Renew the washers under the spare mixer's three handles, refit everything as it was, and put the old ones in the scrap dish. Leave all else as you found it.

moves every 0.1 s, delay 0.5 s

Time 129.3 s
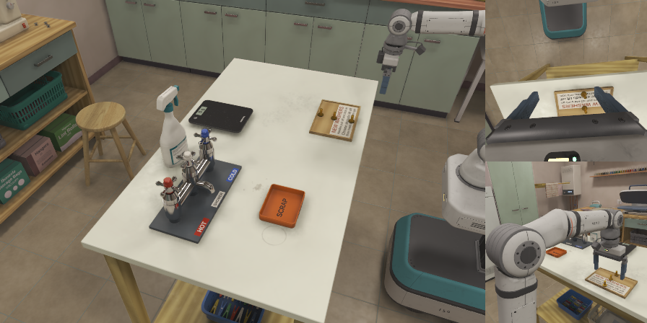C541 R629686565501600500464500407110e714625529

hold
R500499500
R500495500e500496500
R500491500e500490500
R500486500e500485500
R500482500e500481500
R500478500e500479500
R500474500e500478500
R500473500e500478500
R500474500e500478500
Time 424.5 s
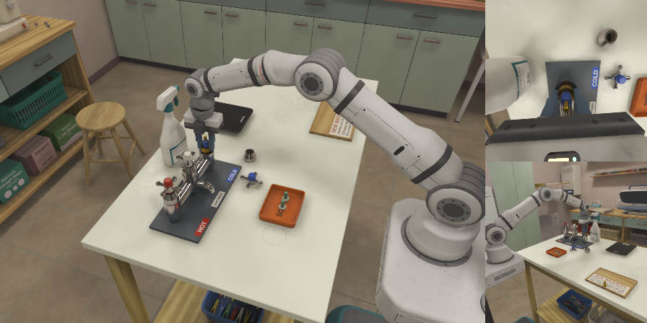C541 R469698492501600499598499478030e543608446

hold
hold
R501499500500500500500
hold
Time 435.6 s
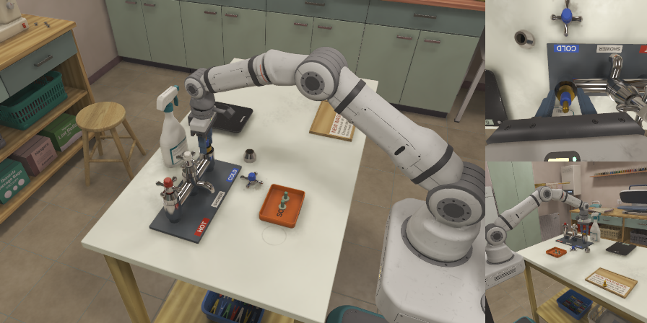C541 R469698492500600500464500407043e543608446

R501499500500554500500
R500499500500554500500
R500499500500554500500
R500500499500554500500
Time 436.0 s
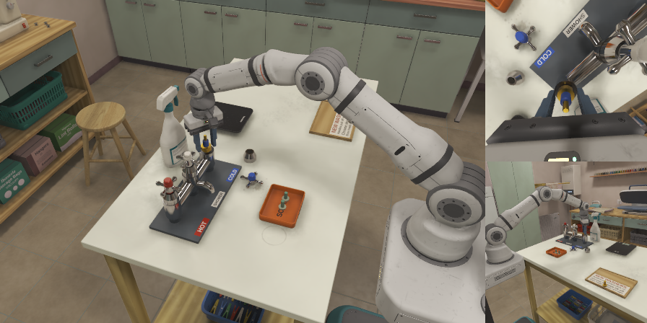C541 R469698492500600500409500458043e543608446

R500500499500550501500
R500500500500541501500
R500499501500527500500
R500500500500513500500
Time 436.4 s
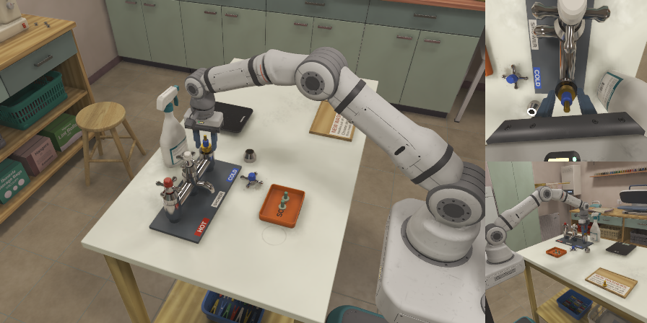C541 R469698492500600500406500534043e543608446

R500500500
hold
R501499500500500500478
hold
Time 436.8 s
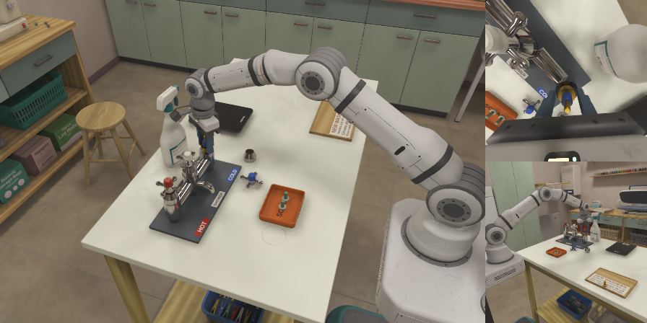C541 R469698492500600500449500586043e543608446

hold
hold
hold
hold
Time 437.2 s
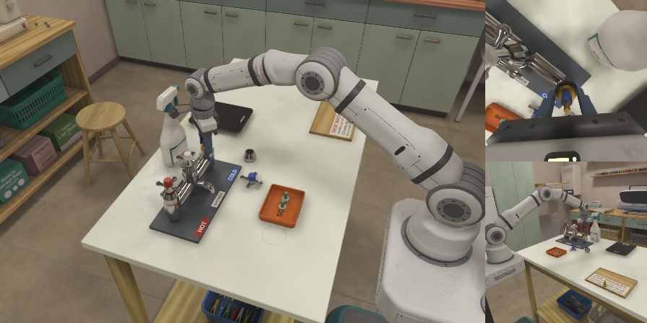C541 R469698492500600500460500592043e543608446

R500500499499493500500
R500500499500481500500
R500500499500467500500
R500500499500455500500
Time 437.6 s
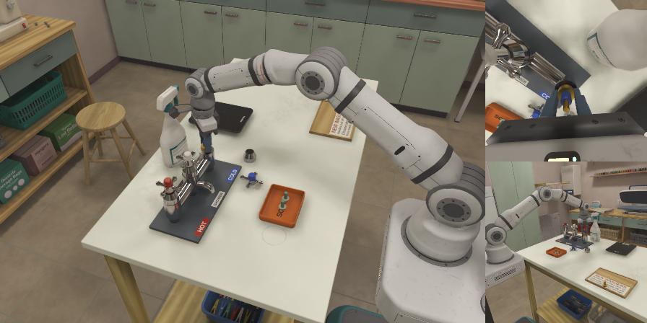C541 R469698492500600500460500592030e543608446

R500500499500448500500
R500500499500446499500
R500500499500446499500
R500500499501446500500
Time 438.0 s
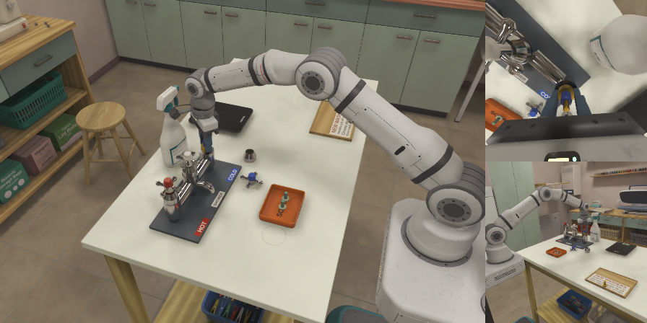C541 R469698492500600500450500586030e543608446

R500500499501446500500
R501500499501446500500
R501500499501445500500
R501500499501445500500
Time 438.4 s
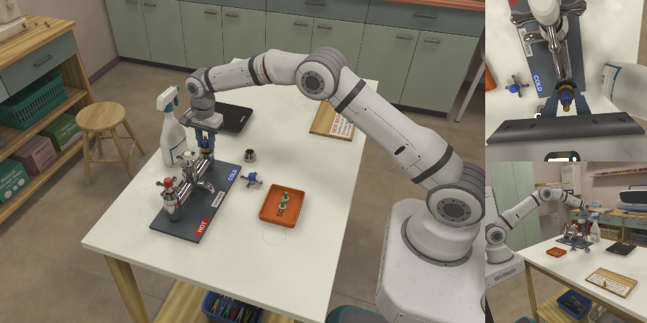C541 R469698492500600500406500534030e543608446

R501500499501446500500
R501500499501446500500
R501500499501446500500
R501500499501446500500
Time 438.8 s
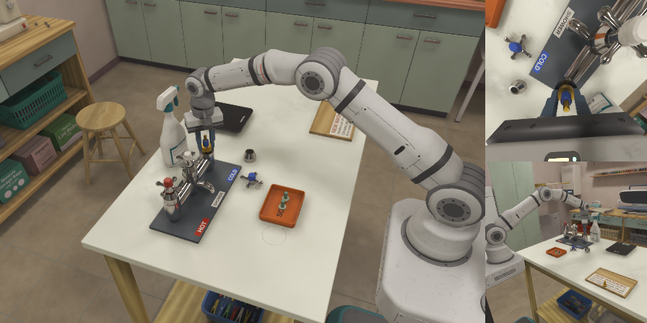C541 R469698492500600499409499459030e543608446

R501500499501445500500
R501500499501445501500
R501500499501446501500
R501500499501446501500
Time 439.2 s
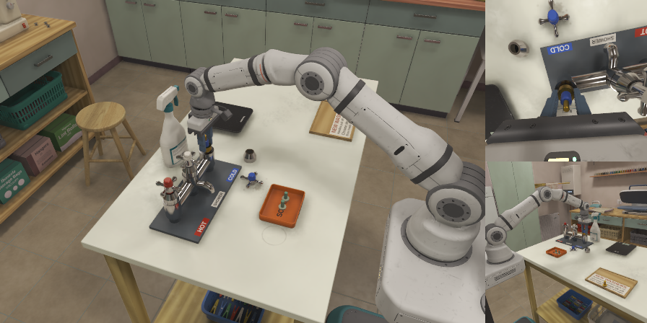C541 R469698492500600499464499407030e543608446

R501500499501446501500
R501500499501446501500
R501500499501446501500
R501500500501445501500
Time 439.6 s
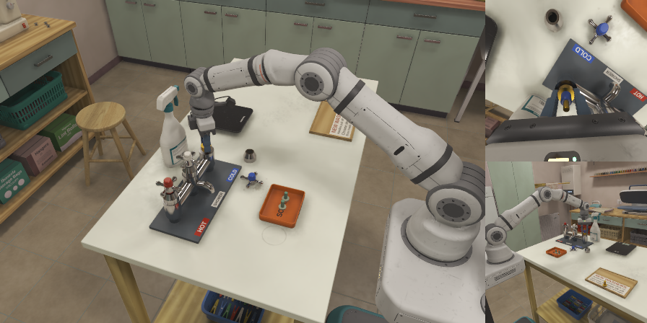C541 R469698492501600499540499408030e543608446

R501500500501450501500
R500500500501459501500
R500500499500473501500
R500500499500487501500
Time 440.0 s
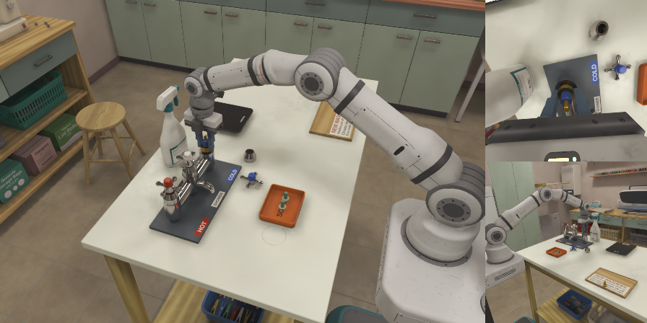C541 R469698492501600499592499462030e543608446

hold
hold
R500500500500500500500
hold
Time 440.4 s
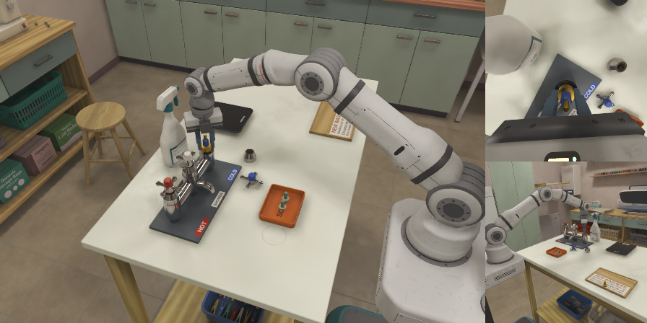C541 R469698492501600500595499530030e543608446

hold
hold
R500500500500501500513
hold
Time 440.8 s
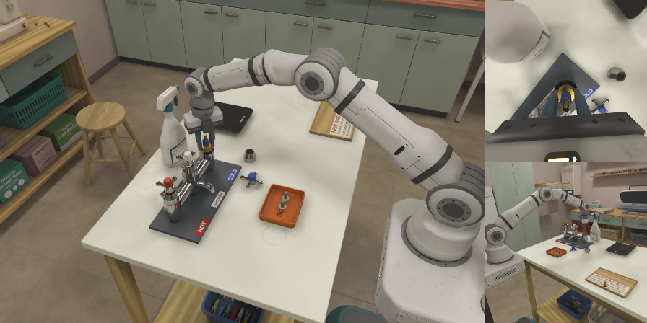C541 R469698492501600500591499541030e543608446

R500500500500500500500
hold
R501499500500501500500
R501499500500511501500
R500500500500523501500
R500500499500536501500
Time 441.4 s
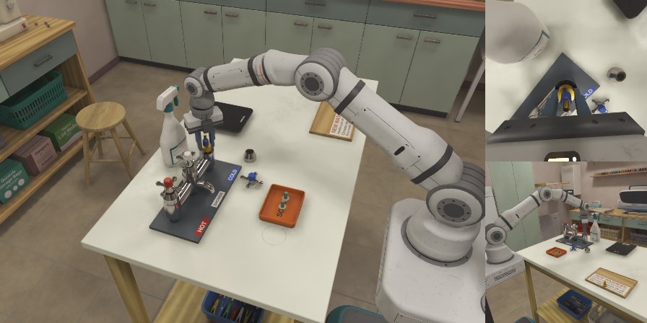C541 R469698492501600500591499541033e543608446

R500500499500547500500
R500499500500552500500
R500500500500554500500
R500500500500554500500
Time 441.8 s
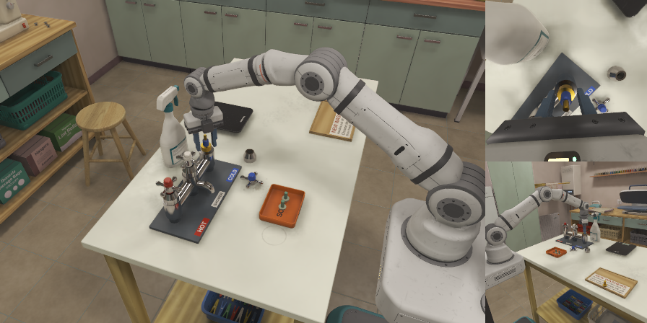C541 R469698492501600500593500536043e543608446

R500500500500554500500
R500499500499554500500
R501500500499554501500
R501500500500554500500
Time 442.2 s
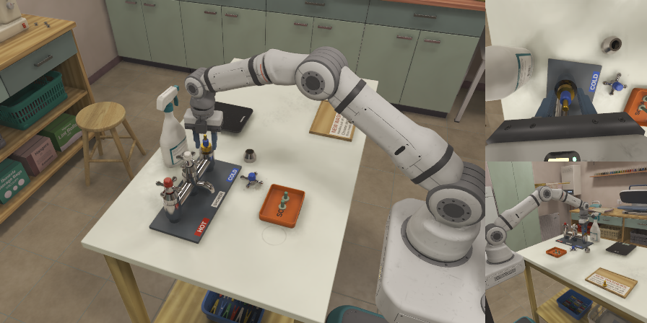C541 R469698492500600500597500475043e543608446

R500499500500553500500
R499500500500553500500
R500500500500554500500
R501500500499554500500
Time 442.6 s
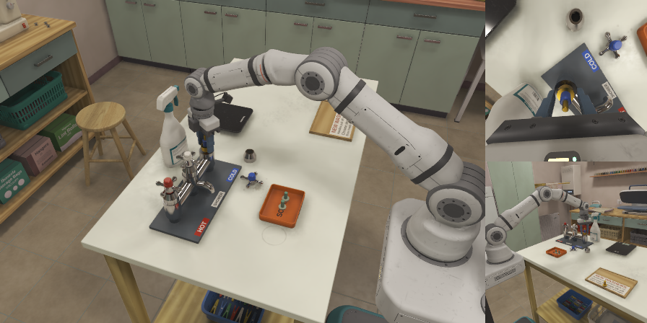C541 R469698492500600500552500415043e543608446

R500499500499553501500
R500500500500547501500
R500499500500537500500
R500499499500522500500
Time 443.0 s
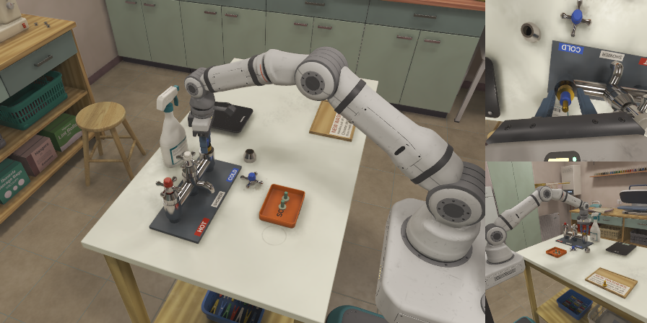C541 R469698492500600500479500402043e543608446

R501500500500509500500
R501500500500502500500
R500500500500500500478
hold
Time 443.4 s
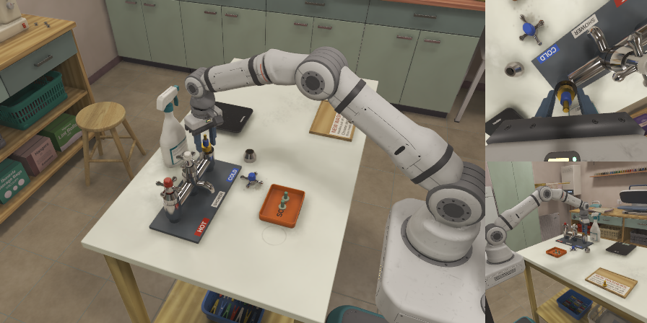C541 R469698492500600500418500442043e543608446

hold
hold
R500499500500499500500
R500499500500490500500
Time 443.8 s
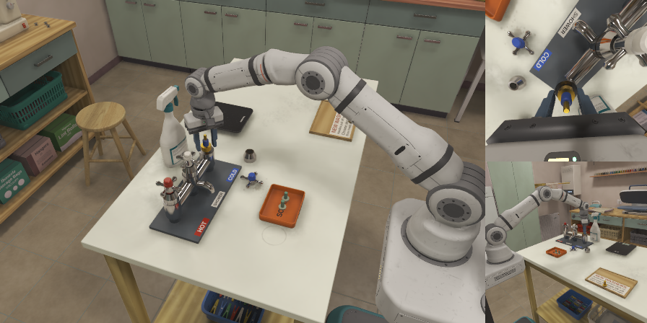C541 R469698492500600500408500460043e543607446

R500499500500478500500
R500499500500464500500
R500499500500453500500
R500499500500447500500
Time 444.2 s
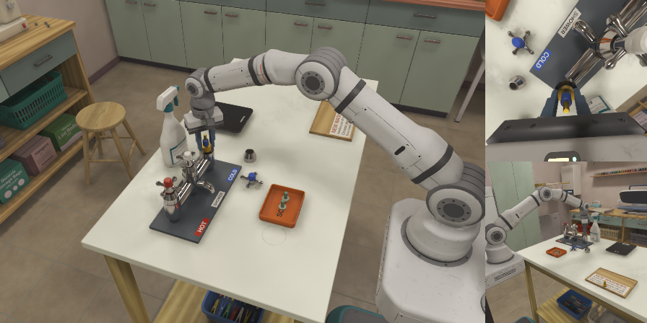C541 R469698492500600500409500460030e543608446

R500499500500446500500
R500499499501446500500
R500499499501446500500
R500499499501446500500
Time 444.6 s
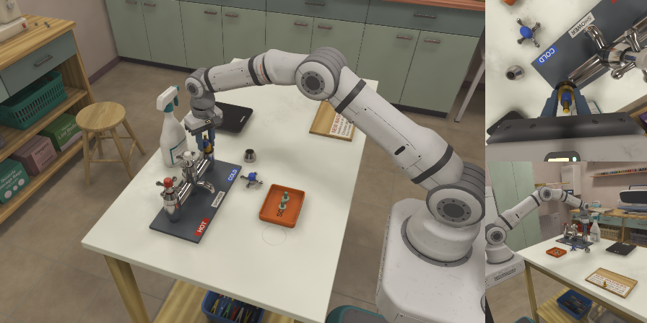C541 R469698492500600500424500435030e543608446

R500499499501446500500
R500499499501446500500
R500498499501446500500
R500498499501446500500
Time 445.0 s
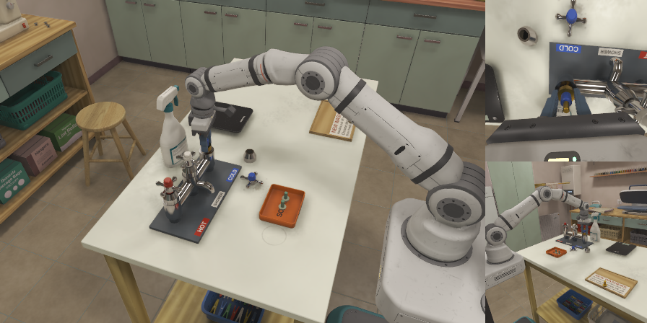C541 R469698492500600499490499401030e543608446

R500498498501446500500
R500497498501446501500
R500497498501447501500
R500497499501454501500
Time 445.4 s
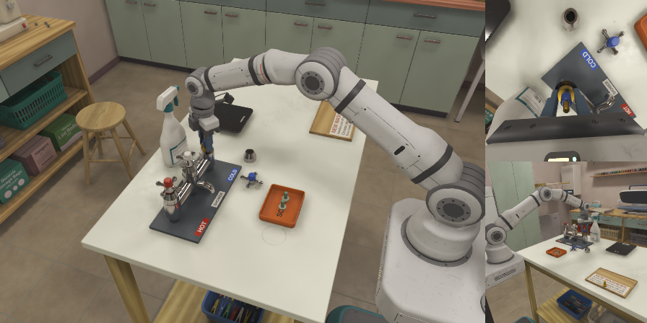C541 R469698492500600499562499421030e543608446

R500498499500463500500
R500499499500477500500
hold
hold
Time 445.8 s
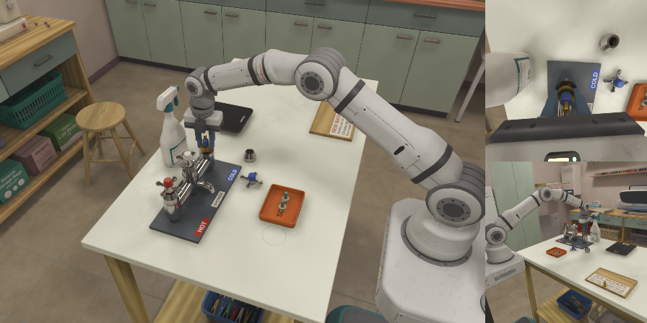C541 R469697492501600499599499487030e543608446

R501490500
R501480500
R502471503500503500500
R504471509500505500500
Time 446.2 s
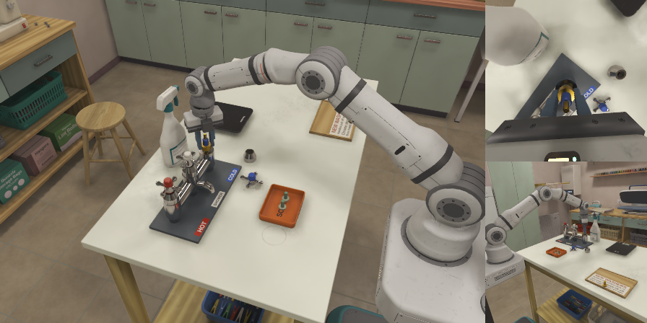C541 R469697492500600500592500539030e543607446

R508484519499506499500
R511501528499507500500
R513520534500507500500
R513532535500506500500
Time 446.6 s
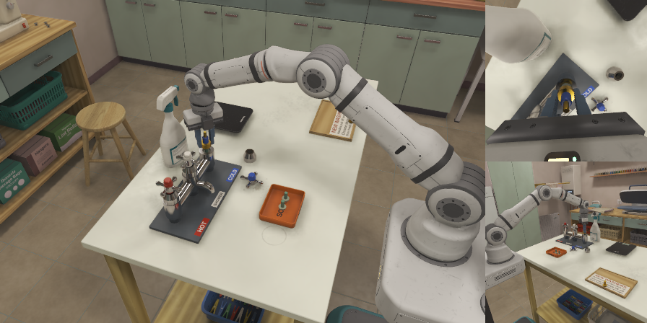C541 R469693492500600500591500541030e544606445

R513541533501506500500
R512545530501506500500
R509547523500506500500
R506545516500505500500
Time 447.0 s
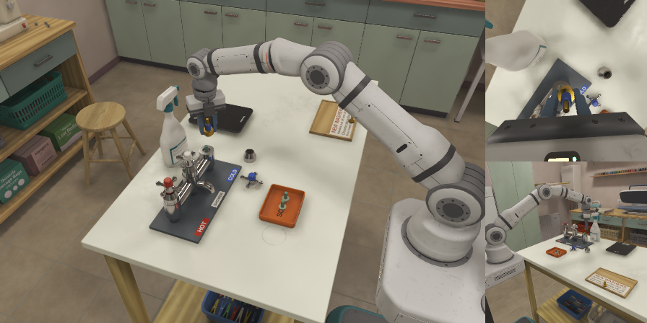C541 R472687499500600499594500533030e546606448

R503538509500504500500
R502527504501503500500
R501517501
R501511499
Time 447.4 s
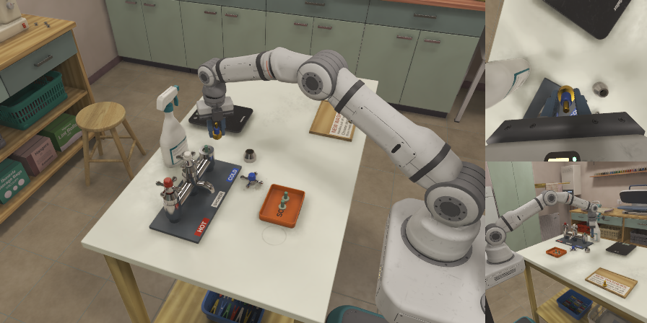C541 R477702512500600500597500525030e546616457

R500505499
hold
hold
hold
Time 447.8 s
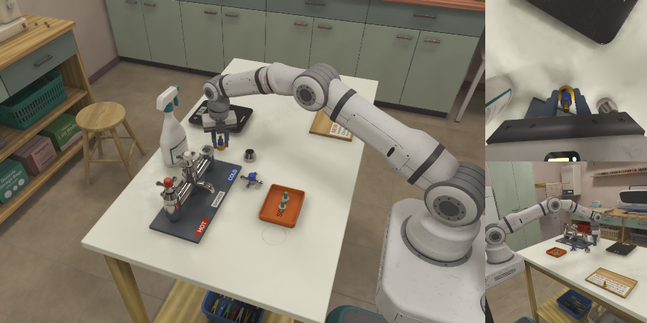C541 R479718517500600500598500518030e545626461

hold
R500500500500500500516
hold
hold
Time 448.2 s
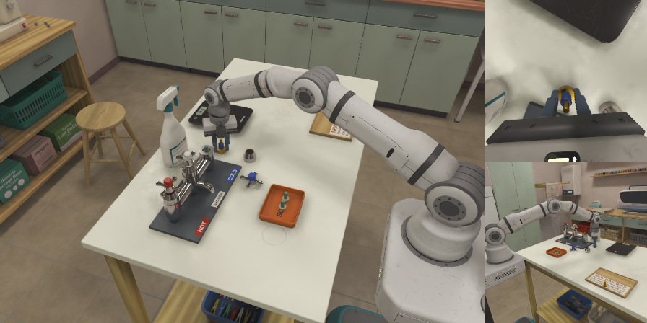C541 R479721517500600500598500518030e544627462

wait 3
R501495500
R500486500
R500472499500499500500
R499459498500498501500
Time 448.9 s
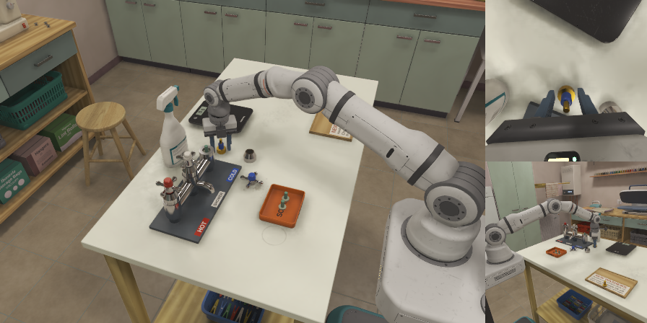C541 R479721517500600500598500518046e544627462

R498451494500496500500
R496447490500496500500
R493449482500496500478
R490452474500496500500
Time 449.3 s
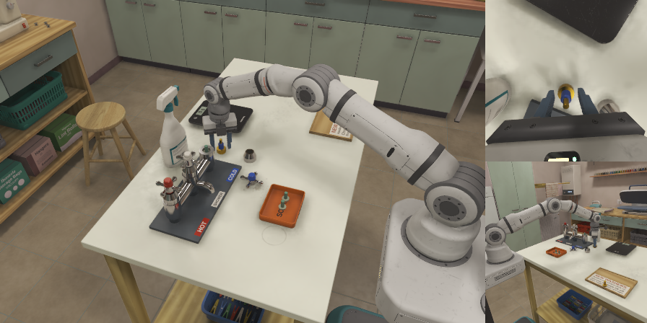C541 R479718517500600500598500518046e544626461

R488460466499496500500
R485470460499496500500
R485486461500496500500
R487504467500496500500
